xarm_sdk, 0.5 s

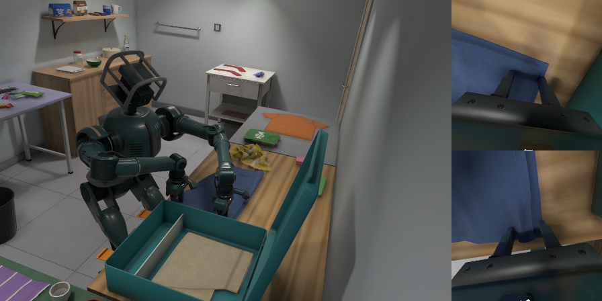R 373 -45 798, -1 6 -100, 30 -95 -6, 51. L 575 13 796, -1 4 -100, 30 -95 -4, 50. Base. Camera 1190 -875 1646, -52 73 -45, 78 61 9
right.set_servo_cartesian([373.4, -45.2, 798.1, -176.8, -0.3, 17.3])
right.set_gripper_position(391)
left.set_servo_cartesian([574.9, 13.3, 796.5, -177.4, -0.2, 17.6])
left.set_gripper_position(383)
base.move(0.0, 0.0, 0.0)

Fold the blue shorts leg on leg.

right.set_servo_cartesian([373.2, -45.1, 792.7, -176.7, -0.3, 17.4])
left.set_servo_cartesian([574.7, 13.5, 792.4, -177.5, -0.1, 17.6])
base.move(0.1, 0.1, 0.0)
